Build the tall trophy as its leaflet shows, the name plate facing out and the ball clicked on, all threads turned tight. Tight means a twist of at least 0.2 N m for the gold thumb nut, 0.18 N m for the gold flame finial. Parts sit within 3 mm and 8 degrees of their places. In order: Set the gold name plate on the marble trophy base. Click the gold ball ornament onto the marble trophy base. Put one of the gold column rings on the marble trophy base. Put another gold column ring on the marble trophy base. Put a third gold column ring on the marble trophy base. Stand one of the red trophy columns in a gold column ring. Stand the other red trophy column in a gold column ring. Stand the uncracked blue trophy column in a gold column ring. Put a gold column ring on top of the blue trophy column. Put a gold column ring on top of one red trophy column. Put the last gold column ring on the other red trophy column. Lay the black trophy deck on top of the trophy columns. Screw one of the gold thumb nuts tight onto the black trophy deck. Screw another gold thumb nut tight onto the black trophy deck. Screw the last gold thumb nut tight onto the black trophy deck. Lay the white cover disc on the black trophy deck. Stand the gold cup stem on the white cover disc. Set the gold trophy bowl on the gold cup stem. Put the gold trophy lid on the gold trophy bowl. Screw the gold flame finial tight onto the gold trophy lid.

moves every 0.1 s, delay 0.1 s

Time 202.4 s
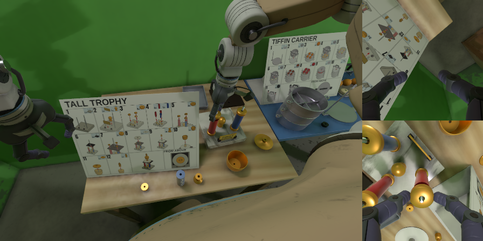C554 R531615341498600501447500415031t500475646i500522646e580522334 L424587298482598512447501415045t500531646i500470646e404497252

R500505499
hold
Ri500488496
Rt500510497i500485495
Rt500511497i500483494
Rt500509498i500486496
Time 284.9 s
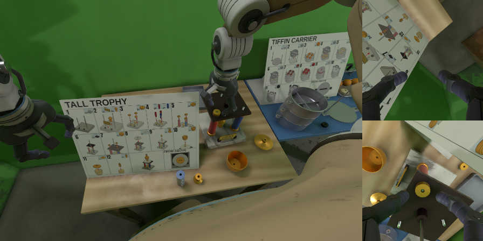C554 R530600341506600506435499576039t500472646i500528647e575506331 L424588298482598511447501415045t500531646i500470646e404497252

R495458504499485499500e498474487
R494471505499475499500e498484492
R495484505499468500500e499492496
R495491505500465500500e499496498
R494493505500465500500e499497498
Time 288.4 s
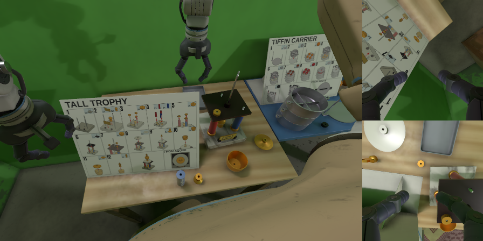C554 R510594364500600499597500524039t500472646i500528647e552507332 L424588297482598512447501415045t500531646i500470646e404497252

R497524502501473501500e494520507
R497538503501483500500e491530509
R496548503500492500500
R497553503
R498555501
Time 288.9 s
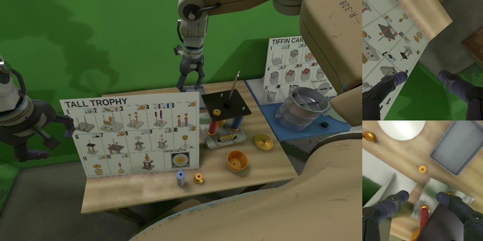C554 R508613366500600499579500562039t500472646i500528647e547522336 L424588298482598512447501415045t500531646i500470646e404497252

R499555500e489544503
R499549499
R500541499
R500530499
R501519499
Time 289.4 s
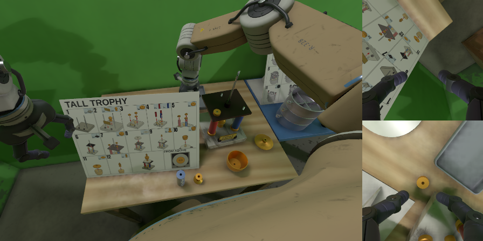C554 R508640367500600499579500561039t500472646i500528647e542540336 L424587297482598512447501415045t500531646i500470646e404497252

R500508499
R500502498
hold
hold
R500508498501499500500
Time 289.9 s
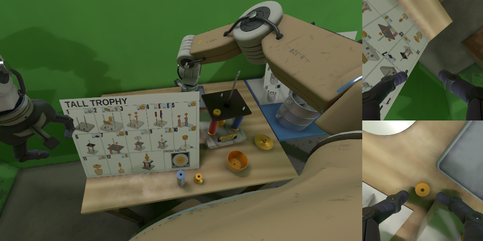C554 R508644367500600500579500561039t500472646i500528647e542542336 L424587297482598512447501415045t500531646i500470646e404497252

R500518498
R500517498
R501510499
R501504498
hold
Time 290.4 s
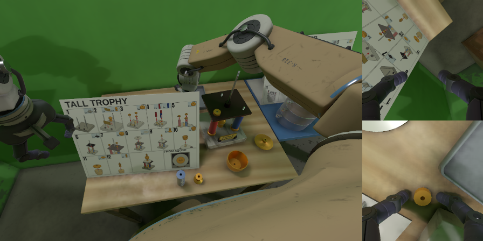C554 R508651367500600500578500562039t500472646i500528647e540547334 L424587297482598512447501415045t500531646i500470646e404497252

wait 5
R501498498
hold
hold
hold
Rt500510500i500494500
hold
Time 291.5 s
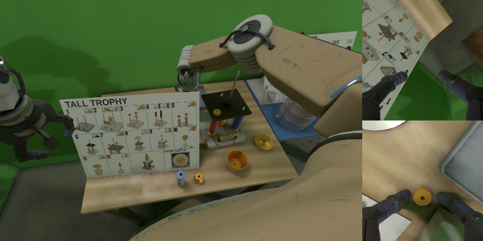C554 R508651367500600500578500562039t500472646i500528647e540547335 L424587297482598512447501415045t500531646i500470646e404497252

Rt500505500
Rt500503500i500494500
Rt500501500i500498500
Rt500510497i500487495
Rt500517493i500476489
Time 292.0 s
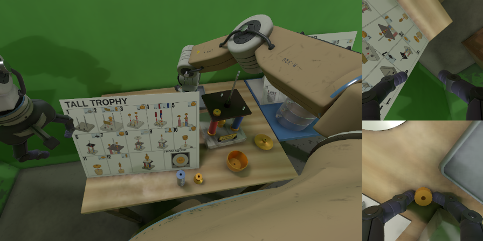C554 R508651367500600500578500562023t500481646i500521647e540547335 L424587297482598512447501415045t500531646i500470646e404497252

Rt500519491i500472487
R501493499t500517493i500476490
R501483499i500476490
R500468498i500475490
R500454498
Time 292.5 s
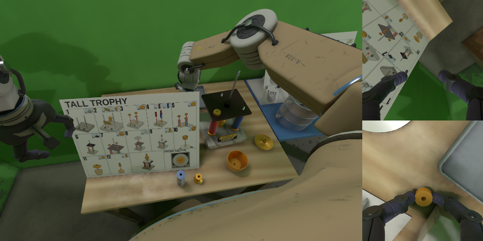C554 R508644367500600501578500562020t500483645i500519646e543542336 L424587297482598512447501415045t500531646i500470646e404497252

R501445498
R501443498
R501443497i500477491
R502444496t500515494i500478491
R502443495
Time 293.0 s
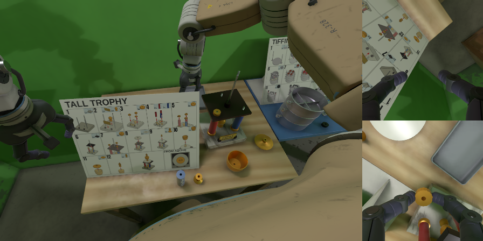C554 R508615366499600501578500562020t500483645i500519646e550522336 L424587297482598512447501415045t500531646i500470646e404497252

R503444494t500514494i500479491
R504444493i500479492
R505444492
R507445489e503464485
R509445486e505460481
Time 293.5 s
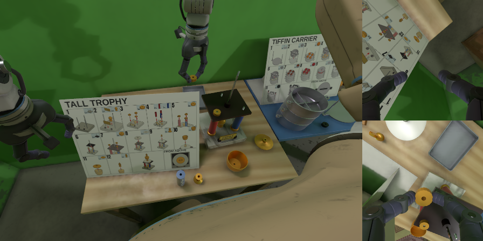C554 R511587363499600501578500562020t500483645i500519646e555504331 L424587297482598511447501415045t500531646i500470646e404497252

R513449481e510463480
R517455477t500513495e516467479
R523467472e524476482
R529478467i500480492e534484485
R537486469e539488484
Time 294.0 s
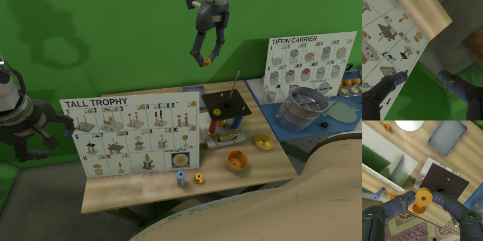C554 R521567351500600502578499562020t500483645i500519646e568489321 L424587298483598512447501415045t500531646i500470646e404497252

R544489476e541492484
R548492486e540500487
R549496496e537505489
R545505502
R537517503
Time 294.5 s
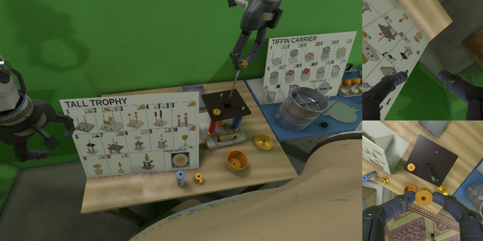C554 R543565346499600501578500562020t500483645i500519646e586488315 L424587298482598512447501415045t500531646i500470646e404497252

R529531502499500499500
R522542501
R515548500
R509551499
R505548499e506531514
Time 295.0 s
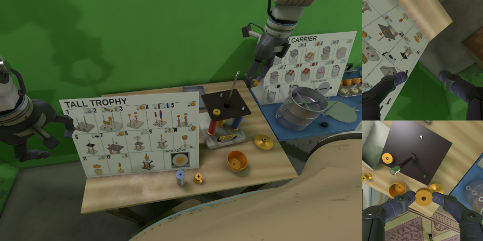C554 R556588347500600499578500562020t500483645i500519646e599504318 L424587298482598512447501415045t500531646i500470646e404497252

R502540499e503529513
R501530498e503523509
R500519498e501516506
R499509498
hold
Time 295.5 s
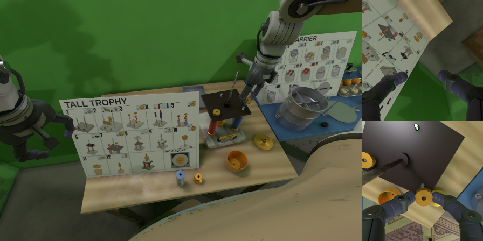C554 R557603347500600500578500562020t500483645i500519646e600514322 L424587298482598512447501415045t500531646i500470646e404497252

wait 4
R499498499
hold
R499499499
hold
R500498499
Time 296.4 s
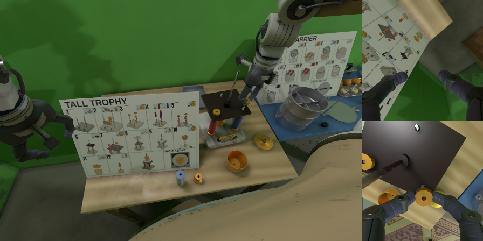C554 R556604347500600500578500562020t500483645i500519646e600514323 L424587298482598512447501415045t500531646i500470646e404497252

R500499499
R499504498
R499509497501500499500
R500508497e498509504
R500505498e500510503
R500503498
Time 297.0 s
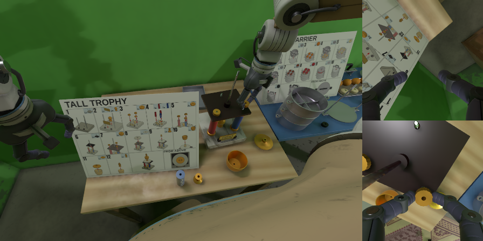C554 R556607347501600501578499562020t500483645i500519646e600517324 L424587298482598512447501415045t500531646i500470646e404497252

R500503499
R499502499
R500502499
hold
hold
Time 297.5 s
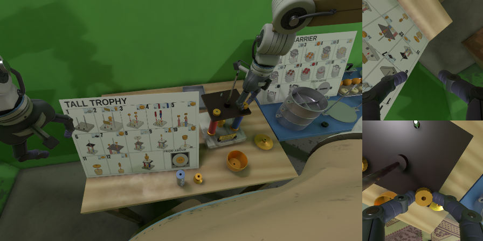C554 R556609347501600501578499562020t500483645i500519646e599518324 L424587298482598512447501415045t500531646i500470646e404497252

R500499498
hold
hold
R500500499
R499501498499500499500
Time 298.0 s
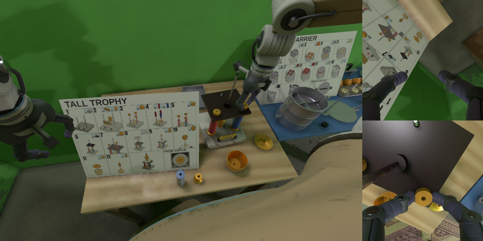C554 R556609347501600501578499562020t500483645i500519646e600518324 L424587298482598512447501415045t500531646i500470646e404497252

R500501498
hold
hold
Ri500482493
hold
R500499499500504500500
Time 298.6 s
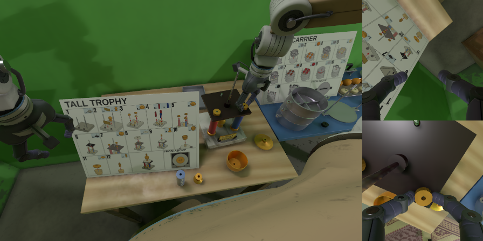C554 R556610347502600500578499562020t500483646i500519646e599518325 L424587298482598512447501415045t500531646i500470646e404497252

R501499499501524502500
R501498499501545505500
R502498499500556507500
R502498499499559507500e515508491
R501498499498558505500
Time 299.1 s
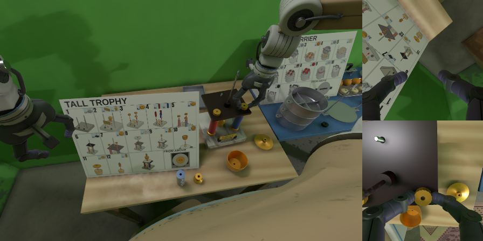C554 R556610347493600502599507492020t500482646i500518646e605523321 L424587298482598512447501415045t500531646i500470646e404497252

R500498499496559503500i500484494
R500498499495558502500
R500498499495558501500e499500501
R500498498495558501500
R500498498495558501500
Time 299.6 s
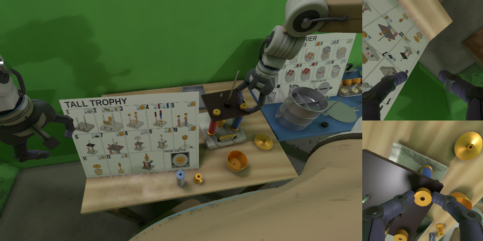C554 R556610347491600502549506413020t500482646i500518646e606524321 L424587298482598512447501415045t500531646i500470646e404497252

R500498498495558501500i500484495
R500498498495558501500e497499502
R500498498495558501500
R500498498495558501500
R500498498495558502500
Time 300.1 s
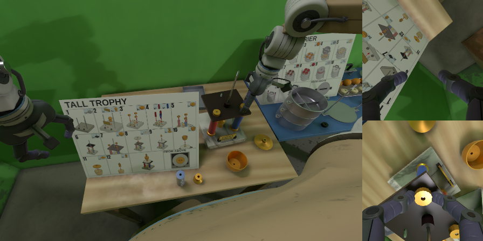C554 R556610347492600502438497422020t500482646i500519647e607525321 L424588297482598512447501415045t500531646i500470646e404497252

R500498498495557502500e499498500
R499498498495557501500
R499498498495558501500i500482493
R499498498495558502500
R499498498495558502500
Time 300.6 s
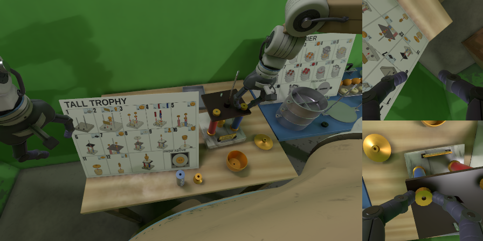C554 R557610347492600503402491517020t500483645i500519647e607526320 L424587298482598512447501415045t500531646i500470646e403497252

R499498499495558502500
R499498499495555502500e498500501
R499498499497535501500
R499498499499514500500
hold
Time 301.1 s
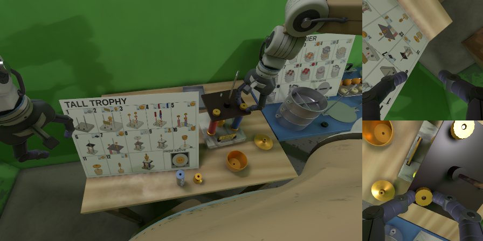C554 R557610347492600502438493578020t500483645i500519647e607526321 L424587298482598512447501415045t500531646i500470646e403497252

hold
Rt500510497i500486495
Rt500503499i500495499
Rt500499500i500501500
R499498499t500497500i500503500
R499498499t500497500i500504500
hold
Ri500502500
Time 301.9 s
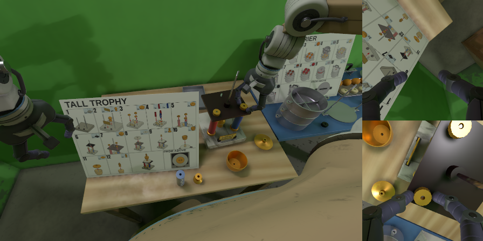C554 R556610347492600502439493579028t500478646i500523647e607526321 L424588298482598512447501415045t500531646i500470646e404497252

hold
R500498498501496500500
R500498498502476500500
R500498499504455499500t500499500i500499500
R500499499505445499500
R499498498505443499500e498496501
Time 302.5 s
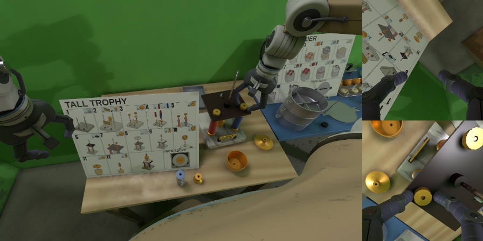C554 R556610347491600502411491544029t500478646i500523647e607526321 L424587298482598512447501415045t500531646i500470646e404497252

R499498498505442498500t500499500
R500498498506442498500
R500498498505442499500
R500498499505441499500e498497501
R500498499506441498500
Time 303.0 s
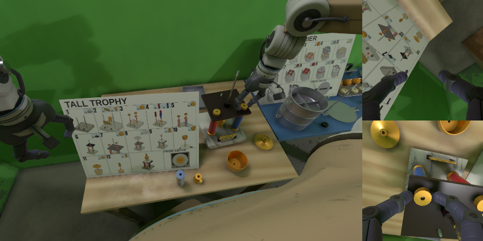C554 R556610347491600502418494443029t500477646i500523647e607525321 L424587298482598512447501415045t500531646i500470646e404497252

R500498499506442498500
R499499498505443499500
R500499498505443499500e497496501
R500498498505442499500
R499497499506442499500
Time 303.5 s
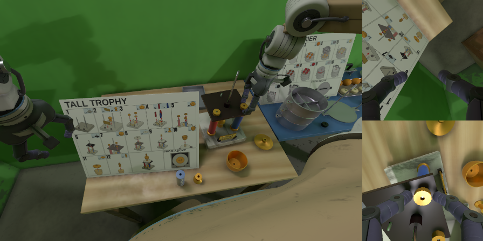C554 R556610347491600502500502400029t500477646i500523647e607524321 L424587298482598512447501415045t500531646i500470646e404497252

R500498499506442499500
R500499499506441498500
R500499498505442498500e497496502
R499498498505443499500
R499498499505443499500
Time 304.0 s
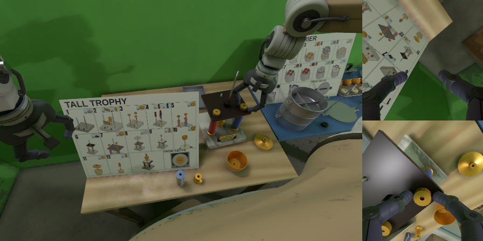C554 R556610347492600502592509462029t500477646i500523647e606523321 L424588298482598512447501415045t500531646i500470646e404497252

R500499499505441499500
R500499499505442499500
R500499498505446499500
R500498498504465499500
hold
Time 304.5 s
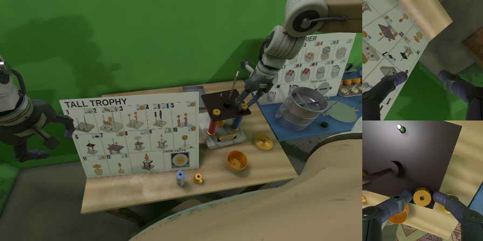C554 R556610347491600502581506558029t500477646i500523647e606524321 L424588298482598512447501415045t500531646i500470646e404497252

R499498499500498500500
hold
R500499498500500500500
Rt500505500i500494499
hold
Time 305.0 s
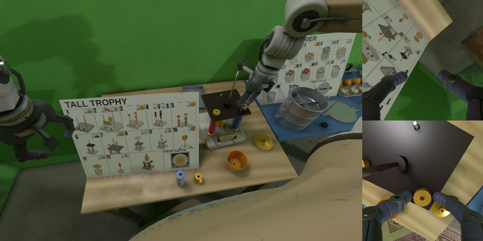C554 R556610347491600502578505562029t500477646i500523647e606524321 L424588298482598512447501415045t500531646i500470646e404497252

Rt500505500i500494500
Rt500502499i500496499
Rt500507497i500489496
Rt500512495i500482492
R499498499500504500500i500482492
R499498499498524500500t500513495i500481492
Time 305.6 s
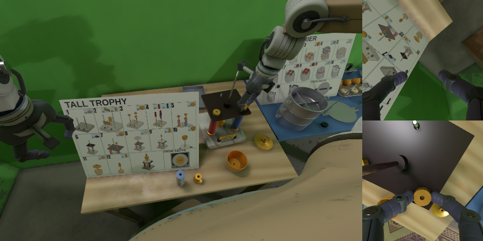C554 R556610347491600502579505561020t500481646i500518646e606524321 L424588298482598512447501415045t500531646i500470646e404497252

R499498499496545501500i500482493
R500498498496555501500
R500498498496557501500
R500498499495557502500e499498500
R500498499495559502500
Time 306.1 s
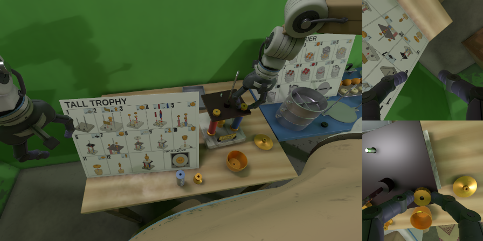C554 R556610347491600502595509470020t500481646i500517646e607525321 L424588298482598512447501415045t500531646i500470646e404497252

R499498499495558501500
R500498499495559501500
R500498499495559501500
R500498499495559501500
R500498499495557501500e500500501
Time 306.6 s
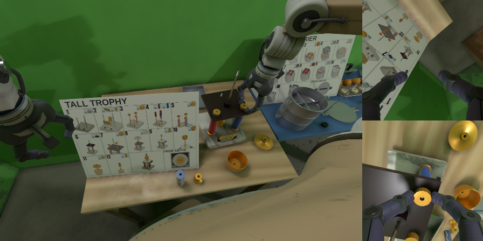C554 R556610347491600502518504402020t500481645i500518646e607526321 L424587298482598512447501415045t500531646i500470646e404497252

R500498498495557501500
R500498498495558501500
R500498498495558501500e499499501
R500498498495559501500
R500498498495559501500
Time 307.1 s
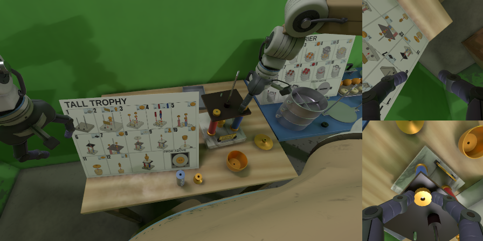C554 R556610347492600503423495436020t500482645i500518646e607526321 L424587298482598512447501415045t500531646i500470646e404497252

R500498498495558502500
R500498498495558502500
R500498498495558502500e500499500
R500498498495559502500t500511496i500480491
R499498498495559502500
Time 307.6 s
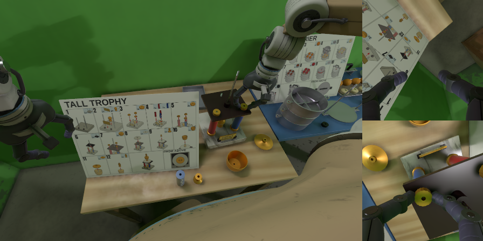C554 R557610347491600503407491537020t500482645i500519647e607527320 L424587297482598512447501415045t500531646i500470646e404497252

R499498498495555501500
R499498499497534501500
R499498499499514501500
hold
hold
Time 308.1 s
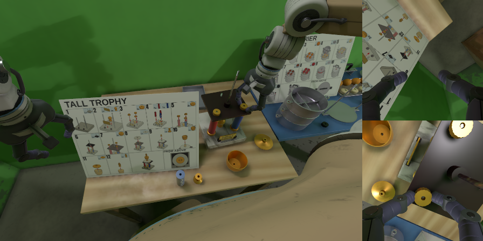C554 R556610347491600502439493579020t500482645i500518647e607528321 L424587298482598512447501415045t500531646i500470646e403497252

Rt500508497i500484494
Rt500503499i500495498
R500497499t500499500i500501500
Rt500497500i500503500
hold
Ri500502500
R499498498500496500500
R499499498502476499500i500502500
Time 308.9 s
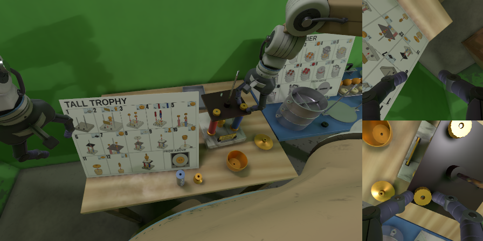C554 R556610348491600502439493579026t500479645i500521647e607528321 L424587298482598512447501415045t500531646i500470646e404497252

R500499498504455499500t500499501i500501500e498496501
R500498498505444499500
R500498499506442499500t500499501
R500499498506441498500t500499500
R500498499505441498500
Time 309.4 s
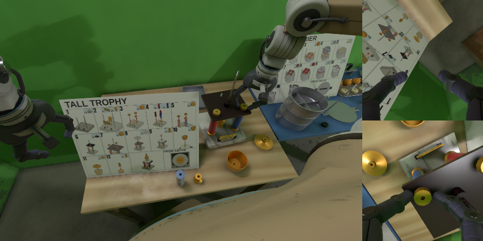C554 R556610347491600503400491503029t500477646i500523647e607527321 L424587298482598512447501415045t500531646i500470646e404497252

R499498499505442498500e498496502
R499498498505443499500
R500498498505442499500
R500498499505442499500
R500498499506442499500e497497501
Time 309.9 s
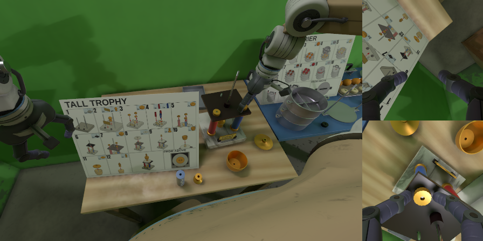C554 R556610347491600502449497414029t500477646i500523647e607527321 L424588298482598512447501415045t500531646i500470646e404497252

R499499498506442498500
R499498498506441498500
R500498498505442499500
R500498499505442499500e500497500
R500499499505442499500
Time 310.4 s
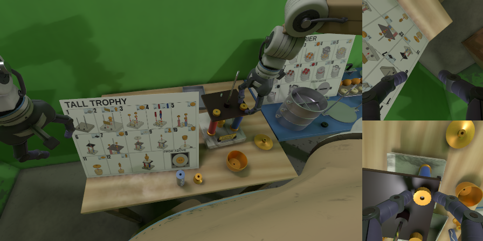C554 R556610347491600502551506414029t500477646i500523647e607526321 L424588298482598512447501415045t500531646i500470646e404497252

R499498499505442499500
R499498498506442499500
R500498498506442499500e499496500
R500499498505442499500
R499499499505441498500
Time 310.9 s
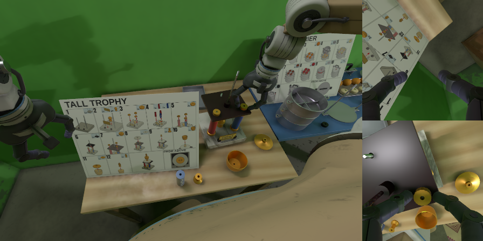C554 R556610347491600502599509493029t500477646i500523647e607525320 L424587298482598512447501415045t500531646i500470646e403497252

R500499499505447498500
R500499499503466499500
R500499498501487500500
hold
hold
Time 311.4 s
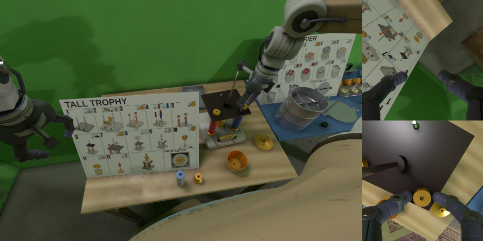C554 R556611347492600502578505562029t500477646i500523647e606525321 L424588298482598512447501415045t500531646i500470646e404497252

Rt500504500i500495500
hold
Rt500504500i500495500
Rt500501500i500497499
Rt500506498i500490496
Rt500511496i500483493
R500498498500504500500t500513495i500481492
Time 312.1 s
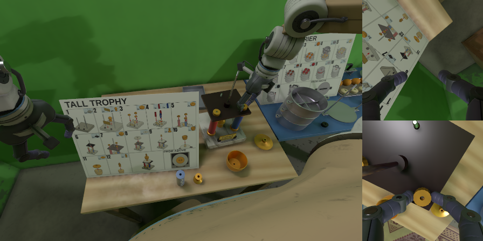C554 R556611347492600502578505562021t500481646i500518646e606525321 L424588298482598512447501415045t500531646i500470646e404497252

R500498498498524501500t500513495i500481493
R500498498496545501500e498498501
R499497499496556501500
R499497499496558501500
R500498498495558502500
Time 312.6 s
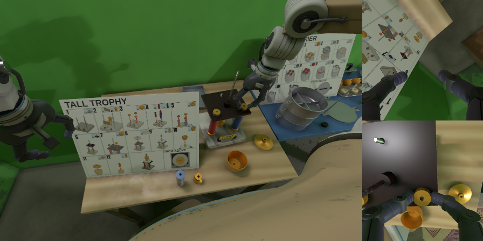C554 R556611347492600503599509490020t500481646i500517646e606525321 L424587298482598512447501415045t500531646i500470646e403497252

R500498499495558502500
R499498499495558501500e498499502
R499498499495559501500
R500497499495558501500
R500498499495558501500
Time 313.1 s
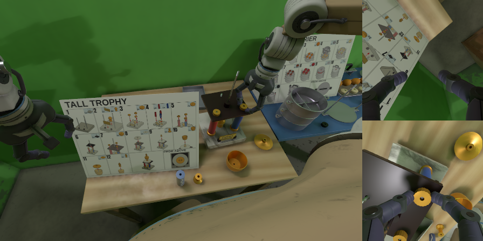C554 R556611347491600502540506408020t500481646i500518646e607526321 L424588298482598512447501415045t500531646i500470646e404497252

R500498499495559501500e499499501
R500498499495559501500
R500498498495558502500
R500498498495558502500
R500498498495558501500e499498501
